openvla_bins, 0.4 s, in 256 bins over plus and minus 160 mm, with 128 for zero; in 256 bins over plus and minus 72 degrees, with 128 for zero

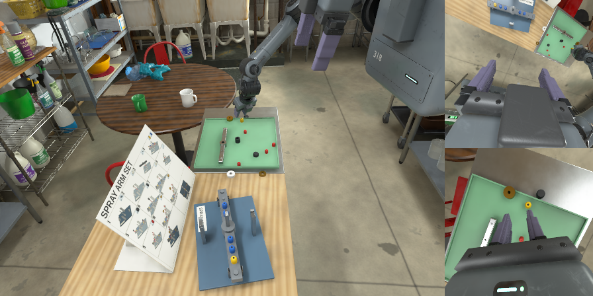R 87 -169 1389, -15 40 90, 89 -33 30, 33. L 182 -199 593, -9 70 71, -14 -71 69, 94. Base. Camera 1687, -8 -77 -63

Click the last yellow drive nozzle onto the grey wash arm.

134 120 163 129 135 134 91 128 128 128 128 128 128 255 128 128 128
